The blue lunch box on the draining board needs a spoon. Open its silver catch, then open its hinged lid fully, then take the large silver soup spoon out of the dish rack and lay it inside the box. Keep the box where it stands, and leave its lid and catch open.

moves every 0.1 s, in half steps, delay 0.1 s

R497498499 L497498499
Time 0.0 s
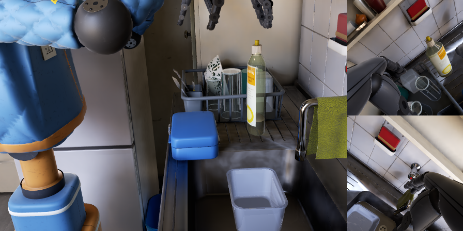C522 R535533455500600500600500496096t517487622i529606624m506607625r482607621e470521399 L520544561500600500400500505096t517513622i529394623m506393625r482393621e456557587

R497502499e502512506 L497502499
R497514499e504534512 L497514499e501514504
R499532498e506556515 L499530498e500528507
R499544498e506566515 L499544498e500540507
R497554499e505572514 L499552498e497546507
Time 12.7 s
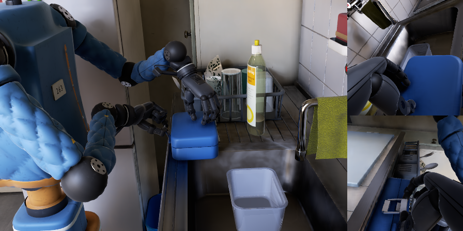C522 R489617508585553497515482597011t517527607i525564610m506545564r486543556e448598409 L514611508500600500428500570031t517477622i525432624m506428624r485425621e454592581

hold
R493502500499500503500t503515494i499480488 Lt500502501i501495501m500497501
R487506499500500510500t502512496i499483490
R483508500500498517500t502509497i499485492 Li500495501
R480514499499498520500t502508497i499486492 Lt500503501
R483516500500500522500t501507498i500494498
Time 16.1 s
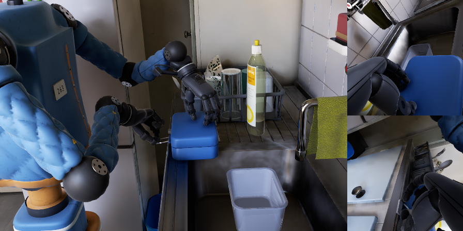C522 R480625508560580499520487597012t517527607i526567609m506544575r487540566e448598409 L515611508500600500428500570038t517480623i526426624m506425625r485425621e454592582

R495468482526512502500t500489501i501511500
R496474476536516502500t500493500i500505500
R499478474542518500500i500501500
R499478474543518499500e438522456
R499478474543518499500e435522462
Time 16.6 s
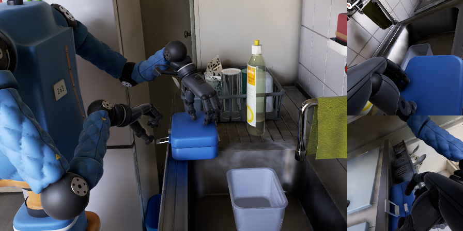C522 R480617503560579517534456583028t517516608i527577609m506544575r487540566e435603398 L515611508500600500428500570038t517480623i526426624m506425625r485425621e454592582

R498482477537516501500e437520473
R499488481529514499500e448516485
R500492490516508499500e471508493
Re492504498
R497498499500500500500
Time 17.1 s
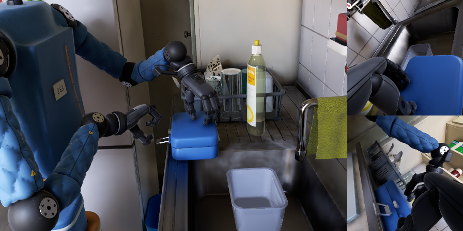C522 R480615499561574528542440568028t517516608i527577609m506544575r487540566e424607394 L515611508500600500428500570038t517480623i526426624m506425624r485425621e454592582

hold
hold
Rt500498503i500503505m500500504r500500501
Rt500492511i501512513m500502520r500499513
Rt500481515i502522515m500529543r500511539
Rt500475510i502524508m500555543r497547553
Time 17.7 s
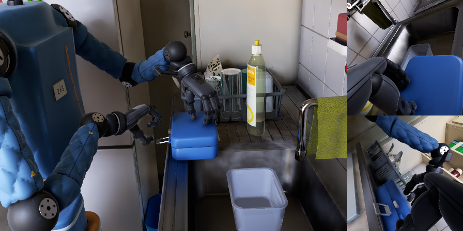C522 R480615499561574528542440568045t517507619i528591622m506547598r487539582e424607394 L515611508500600500428500570038t517480623i526426624m506425624r485425621e454592582

Ri501514502m500553528r495564540
Ri501506499m500538507r496549516
Rt500496500m500518500r498523500
Rt500498500r499511498
hold
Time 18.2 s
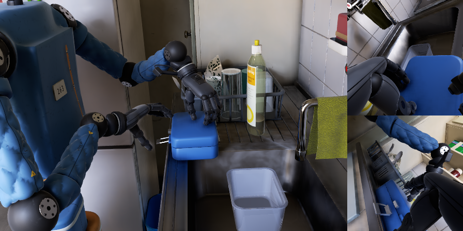C522 R480615499561574528542440568096t517488622i529606623m506606625r483601622e424607394 L515611508500600500428500570038t517480623i526426624m506425624r485425621e454592582

hold
hold
R502498499503502501500t500504501i500496501m500495500r500496500 L498482501
R503498498507504500500t500509502i499490502m500490500r501490500 L501458504t500502500i500498500m500498500r500499500
R504500495512504499500t500511501i499488501m500488500r501489500 L504424509t500504500i500496500m500497500r500497500
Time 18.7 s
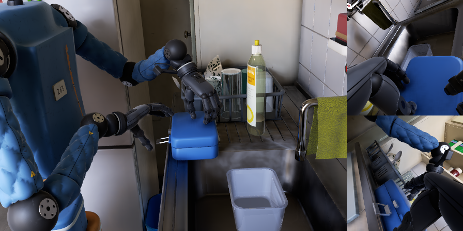C522 R481615499562573529543438566094t517491623i529601625m506602625r482602621e423607394 L515607508500600500428500570039t517481623i526425624m506425625r485424621e456590582

R503500493514506500500t500512501i499488500m500488500r501489500 L506400513t500505500i500496500m500496500r500496500
R504500492516508501500t500512500i499490500m500488500r501489500 L510394518500498500500
R505500494517508500500t500512500i499489500m500488500r501489500 L513402525500494500500
R507500493517506500500t500511500i499489500m500488500r501489500 L525416546500486500500
R505500494516506501500t500504500i500499500m500499500r500495500 L536428565500478500500
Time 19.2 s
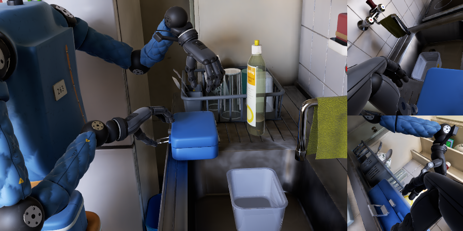C522 R483615498563569536547430553057t517509624i527583625m506583625r484584621e415610395 L519582516500600500425500566047t517485623i526422624m506421625r485421621e465578583

R505500494514508500500t501517498i499492499m500496499r500495500 L542436575500472500500
R505500494516508499500t500502500i500496500m500496500 L545440578500472500500
R505502494517508500500t500502500m500495500r500497500 L549448581502474499500
R505502494516506501500t500511498i499492499m500495499 L553456583502474499500
R507502493513506501500t500499500i500501500m500499500 L559468585500476500500
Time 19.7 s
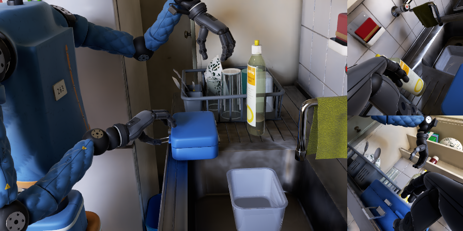C522 R485616496565564541551423539042t517518623i526576625m506578624r485579621e405613398 L533567538500600500410500544048t517485623i526422624m506421625r485421621e467568589

R508502494510506500500i500502500 L564478585500480500500
R509502496506504498500 L563482583502480499500
R510502498 L561482581502480499500
R509502499e513498498 L563482583501480497500
R506500498e514496495 L560482580501482497500
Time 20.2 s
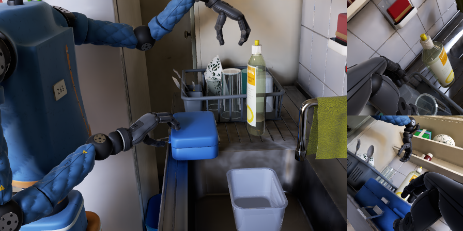C522 R488617496566561543552421533045t517516623i526578625m506578624r485579621e403614401 L551562562500600499403500526048t517485623i526422624m506421625r485421621e470558591

Re506498498 L545486561502486499500
L529490538502490499500
L513494515
L502496503
hold
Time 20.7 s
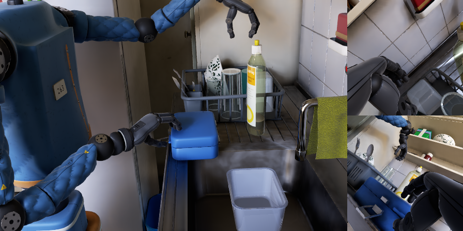C522 R488617496566562543552421533045t517516623i526578625m506578624r485579621e403614401 L559560572500600500402500519048t517485623i526422624m506421625r485421621e472553591

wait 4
L497496495
hold
hold
hold
R507498495500498500500
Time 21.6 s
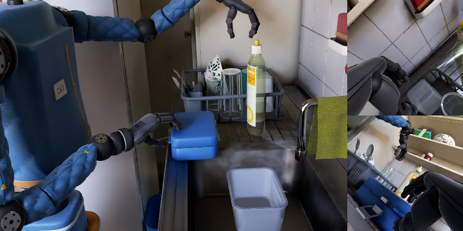C522 R488617496566562543552421533045t517516623i526578625m506578624r485579621e403614401 L558560572500600500402500519048t517485623i526422624m506421625r485421621e472553591

R515498494
R514498495
R508494497
R503488498
R502480499499502503500
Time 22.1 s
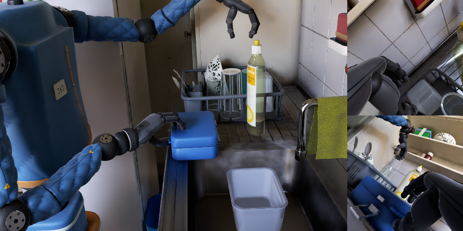C522 R492616495566562543552421534046t517515624i526578625m506578624r485579621e407613400 L558560572500600500402500519048t517485623i526422624m506421625r485421621e472553591

R503468501497502507500
R507460500496504508500
R517450496494510512500
R525442495490514517500
R535440495487520524500
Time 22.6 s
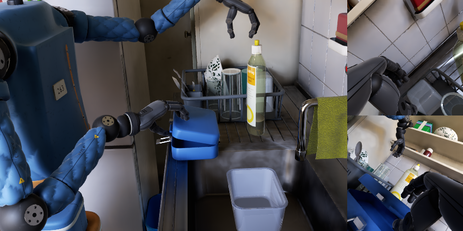C522 R496605494562570535562429534046t517515624i526578625m506578624r485579621e420611400 L558560572500600500402500519048t517485623i526422624m506421625r485421621e472553591

R544440494486524529500e592482558
R553444492486526532500t499501500e595476573
R559450491487528534500e590468581
R565458489488530535500e583458581
R569464486491530536500e578450577
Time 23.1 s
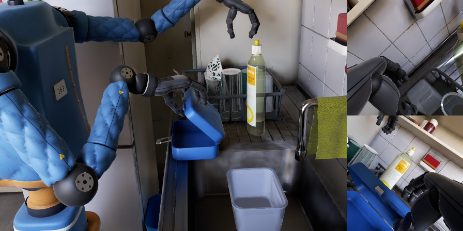C522 R511592492543590511587456522046t516516624i526578625m506578624r485579621e444603420 L559560572500600500402500519048t517485623i526422624m506421625r485421621e472553591

R566474486495526538500e567446565
R559484486495520538500e565438545
R551490489496514537500t501500500e565430520
R548496491497510534500e561428507
R544498494498508526500e550434502
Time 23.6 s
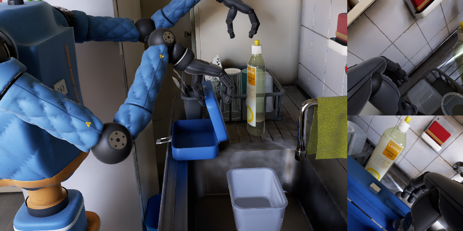C522 R526589489509600501599491507046t517516624i526578625m506578624r485579621e462585431 L559560572500600500402500519048t517485623i526422624m506421625r485421621e471553591

R540500494498508518500e537446501
R535500495500508514500e529452499
R531502496501506512500e523458498
R524502493500504507500e517466500
R518502495502504506500e513474501
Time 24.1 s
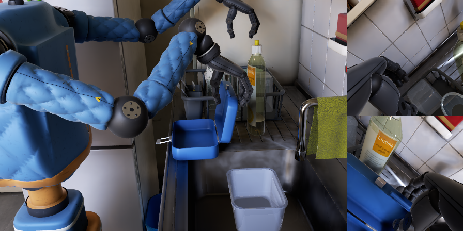C522 R536590488494600500600506501046t517516624i526578625m506578624r485579621e470573431 L559560572500600500402500519048t517485623i526422624m506421625r485421621e471553591

R510500498e509480499
R503498498500500500500e508488497
Re505492497
hold
R499496498
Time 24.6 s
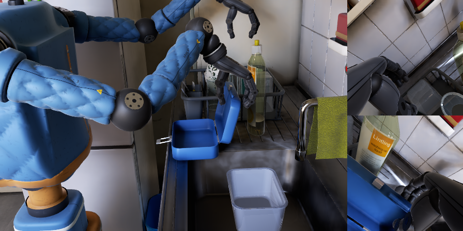C522 R537591488493600500600507500046t517516624i526578625m506578624r485579621e471570430 L559560572500600500402500519048t517485623i526422624m506421625r485421621e471553591

hold
R496494498
R498472497e511476495
R497450495e518456487
R477440492505498497500e513466469 L496496498
R449442494514496493500e505482448
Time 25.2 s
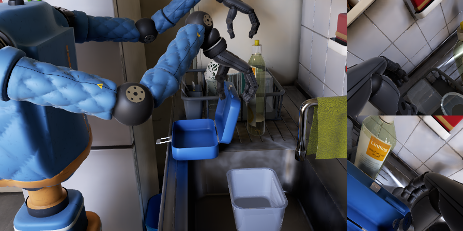C522 R537584488493600501600507500046t517516624i526578625m506578624r485579621e474564426 L559560572500600500402500519048t517485623i526422624m506421625r485421621e471553591

R420460500525496490500e496500427
R400480511532494487500e487510414
R406496536542492483500e480528436
R424500562548490481500e472554473
R434504580551490482500e464574498
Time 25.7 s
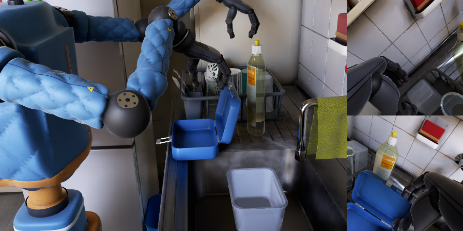C522 R516577494506595530599492506046t517516624i526578625m506578624r485579621e470570409 L558560572500600500402500519048t517485623i526422624m506421625r485421621e471553591

R438504587554490480500e458580510
R440506585553490478500
R439506584553490478500
R440508588554490477500
R445514589554490477500
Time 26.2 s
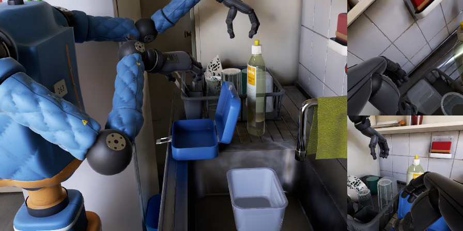C522 R500578520517566573595469506046t517516624i526578625m506578624r485579621e455594416 L558560572500600500402500519048t517485623i526422624m506421625r485421621e471553591

R467534582550492480500e414578548
R487554572542492483500
R499558554531494486500
R502548538522496490500
R501528519512498496500
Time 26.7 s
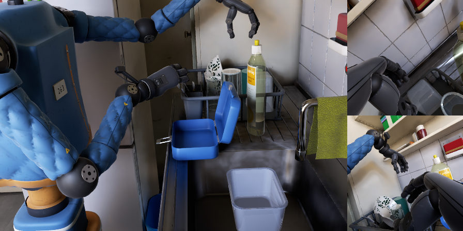C522 R494588540519531593588453497046t517516624i526578625m506578624r485579621e432610430 L558560572500600500402500519048t517485623i526422624m506421625r485421621e471553591

R501508504
hold
hold
hold
hold
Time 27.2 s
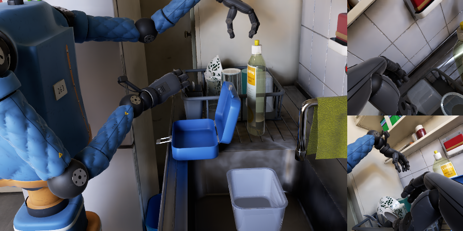C522 R494590542519527594588453496046t517516624i526578625m506578624r485579621e430611431 L558560572500600500402500519048t517485623i526422624m506421625r485421621e471553591

hold
R498496497
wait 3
R500504514t500505500i500495500m500495500r500495500e509494513
R504512531e514492527
R507514541i500495500m500495500r501494500e512490538
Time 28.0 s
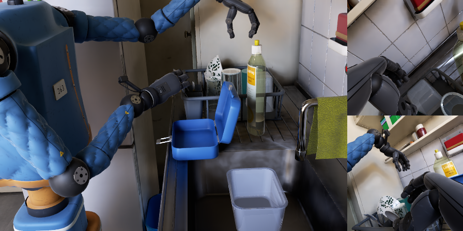C522 R495591545519527594588453496039t517519624i526575625m506574624r485575621e432610434 L558560572500600500402500519048t517485623i526422624m506421625r485421621e471553591

R506514544t500504500i500495500m500495500r501494500e510488542
R505510538t500504500i500495500m500495500r501494500e511488536
R503508529499500498500i500495500m500495500r501494500e511490529
R504506519t500504500i500495500m500495500r501494500e511492519
R501502512t499504500i500495500m500495500r501494499e510492510
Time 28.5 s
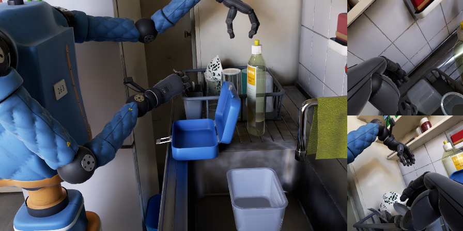C522 R497595555519527594588452496027t517524624i525567625m506567624r486566621e434607442 L558560572500600500402500519048t517485623i526422624m506421625r485421621e472553591

Rt499504500i500495500m500495500r501494499e506494505
Rt500505500i500495500m500495500r501494500
Rt500505500i499495500m500495500
Rt500505500i499495500m500495500r500495500
Rt500505500i499494500m500499500r501494500
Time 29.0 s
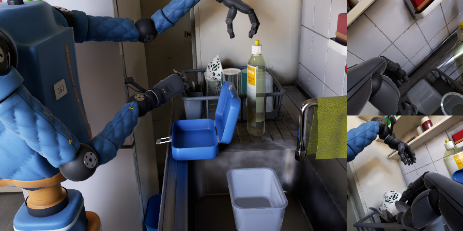C522 R497595556519528594588452496013t517531624i525561625m506560625r486558621e434607443 L558560572500600500402500519048t517485623i526422624m506421625r485421621e471553591

Rt500505500i500500499m500501500r500494500
Rt500505500r500495500
Rt500505500i500501499
Rt500505500r500499499
Rt500505500i500501501
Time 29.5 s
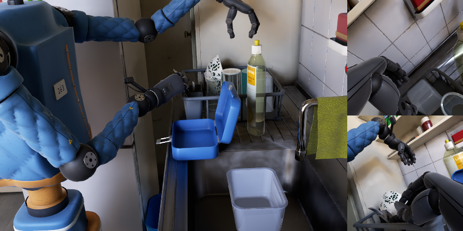C522 R497595556519528594588452496007t517538624i525561625m506561625r487555622e434607443 L558560572500600500402500519048t517485623i526422624m506421625r485421621e471553591

Rt501506498i500497499m500497499r500501499
Rt503520491i499488496m500493497
Rt505533482i498480492m500489495r500498499
Rt505536479i498479490m500488494r500495498
R499494498i498479490m500487494r501492496
R494476499t506534480e525490490
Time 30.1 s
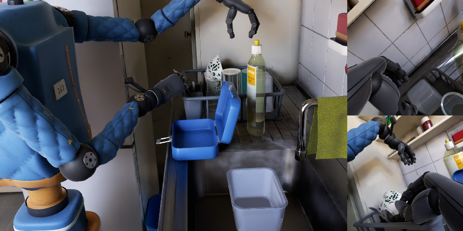C522 R497595556519528594588452496002t516542622i525560624m506560624r487556622e434607443 L558560572500600500402500519048t517485623i526422624m506421625r485421621e471553591

R489450498e550476480
R485420496e577456474
R482400495e594434474
R479394495e596418480
R483398493e590408486
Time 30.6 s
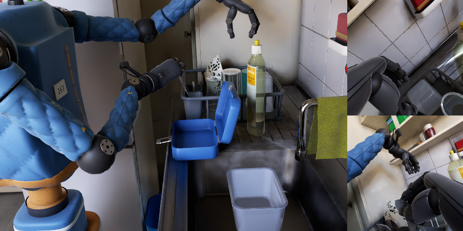C522 R494577556519527594588452496001t517542622i525561624m506560624r487555621e455593437 L558560572500600500402500519048t517485623i526422624m506421625r485421621e471553591

R488408489496502501500e582402489
R494422485487504499500e572396491
R502456479472510498500e563386493
R509490474457516498500e552382498
R514506471451520500500e535400505
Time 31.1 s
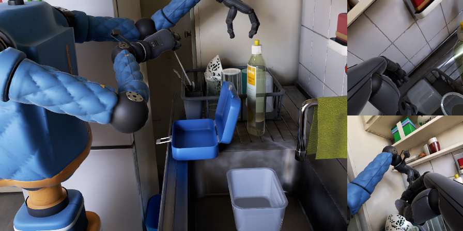C522 R493559552525542587587451498001t517542622i525561624m506560624r487555621e473564435 L558560572500600500402500519048t517485623i526422624m506421625r485421621e471553591

R515510473450520498500e519424516
R513512474450520498500e510440525
R513514474448520499500t506533481i498477490r500494498e506446530
R517524471451520500500e502456530
R518538470453518499500e498474528
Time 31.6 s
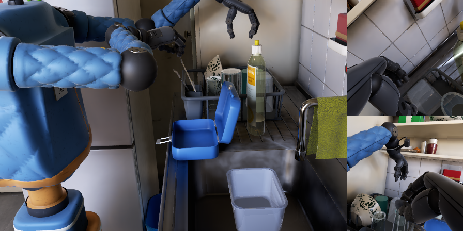C522 R499565543539576552587451505001t517542622i525561624m506560624r487554621e476547441 L558560572500600500402500519048t517485623i526422624m506421625r485421621e471553591

R520564469457516498500e495504521
R520584466463514499500r500496498e490540514
R522594465466514500500e484570511
R521596464466514500500e478584513
R521594464467514498500e470586513
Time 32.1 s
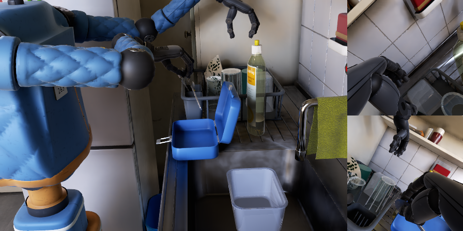C522 R506587533545588514588454510001t517542622i525561624m506560624r487554621e473559446 L558560572500600500402500519048t517485623i526422624m506421625r485421621e471553591

R520588466469514497500e466580514
R516572474474510498500e469562514
R509550482480506499500e476544512
R504524488490504500500
hold
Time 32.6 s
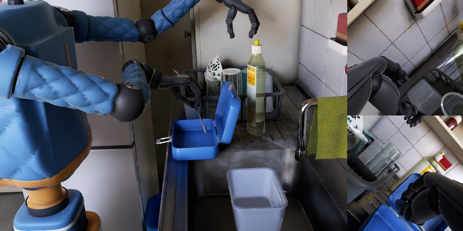C522 R510607525546588488589456513001t517542622i525561624m506560624r487554621e466574449 L558560572500600500402500519048t517485623i526422624m506421625r485421621e471553591

hold
hold
R499510498503500501500t505532482m500487494r500495498
R501524497507500500500
R500538493508502502500e482538491
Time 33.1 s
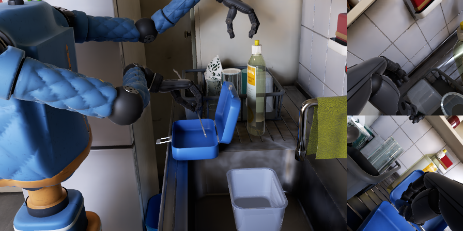C522 R511611525546588489589455512001t517542622i525561624m506560624r487554621e465576448 L558560572500600500402500519048t517485623i526422624m506421625r485421621e471553591

R500548493508502502500e474544494
R499554496500500500500
R498550497491500497500e478524513
R497540499489500498500e475526517
R497528499490500500500
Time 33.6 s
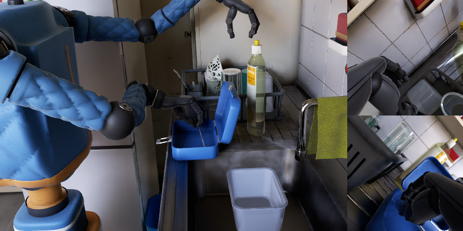C522 R511625524546588487589456512001t517542622i525560624m506560624r487554621e458585449 L558560572500600500402500519048t517485623i526422624m506421625r485421621e471553591

R496514498
hold
hold
hold
R499498498t502517493i499488496m500493497r500497499
Rt500499500i500499500m500499500r500499500
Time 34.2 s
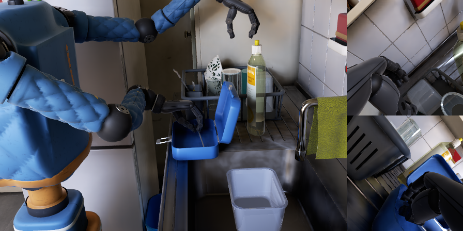C522 R511627524546588484589456513002t517542622i525560625m506560624r487554621e457586450 L558560572500600500402500519048t517485623i526422624m506421625r485421621e472553591

Ri500501500m500501500r500501500
Rt500499500i500502500m500502500r500503500
Rt500499500i500502500m500503500r500504500
Rt500498500i500502500m500503500r500504500
Rt500488500i501508500m500508500r499510500
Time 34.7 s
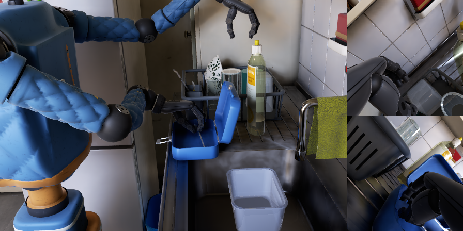C522 R511627524546588485589456513008t517538623i525563625m506563625r486558621e457586450 L558560572500600500402500519048t517485623i526422624m506421625r485421621e471553591

Rt500482500i501513500m500512500r499512500
Rt500481501i501515500m500514500r499516500
Rt500485501i501509500m500509500r499512500
Rt500486501i500502500m500503500r499508500
Rt500486501
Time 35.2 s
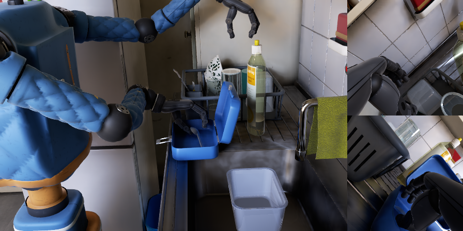C522 R511626525546588485589456513037t517524623i526578625m506578625r485576621e457585450 L558560572500600500402500519048t517485623i526422624m506421625r485421621e471553591

Rt500485501
Rt500485501
Rt501484501
Rt501484501
Rt501484500
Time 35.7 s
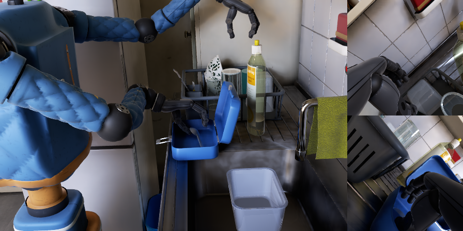C522 R511625525546588485589456513041t516520623i526577625m506577625r485577621e458585450 L558560572500600500402500519048t517485623i526422624m506421625r485421621e471553591

R495504496t501484500
hold
R498504497t502486500
R495490496
R493468497
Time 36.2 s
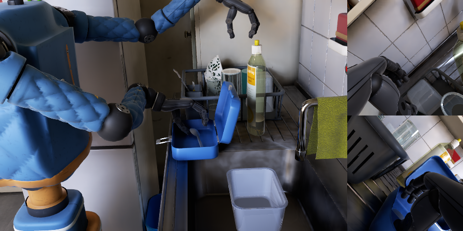C522 R511624525545588485589456513050t517510623i526577625m506577625r485577621e458585450 L558560572500600500402500519048t517485623i526422624m506421625r485421621e471553591

R492438496
R488410494t499507501
R477404482502496499500t499511501e526474477
R464416462504492502500t499511501e527482455
R452426445507492503500t499507500e522492441
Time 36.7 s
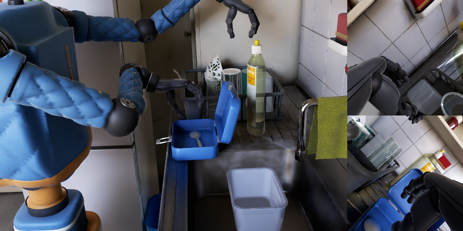C522 R506603521546588488589456515047t517513624i526577625m506577625r485577621e463580444 L558560572500600500402500519048t517485623i526422624m506421625r485421621e471553591

R445430438507490503500e524482437
R448438443506490501500e531462442
R459450455504494502500e525464456
R473468472502496503500e512480475
R486486487
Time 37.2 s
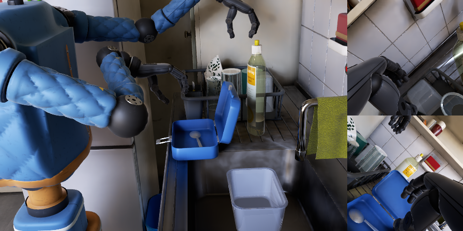C522 R494589508545589496588457520044t516516624i526577625m506577625r485577621e469574430 L558560572500600500402500519048t517485623i526422624m506421625r485421621e471553591

hold
hold
hold
R499498498
hold
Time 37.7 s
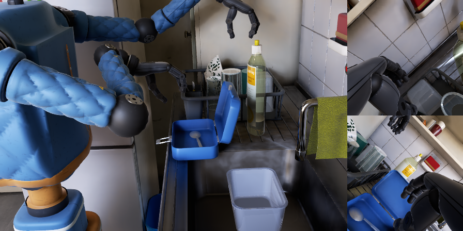C522 R494589508544590496588457520044t516516624i526577625m506577625r485577621e469574430 L558560572500600500402500519048t517485623i526422624m506421625r485421621e471553591

hold
hold
hold
hold
hold
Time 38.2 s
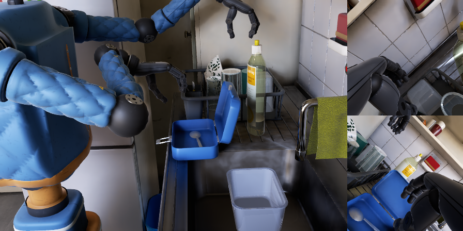C522 R494589508544590496588457520044t516516624i526577625m506577625r485577621e469574430 L558560572500600500402500519048t517485623i526422624m506421625r485421621e471553591

done
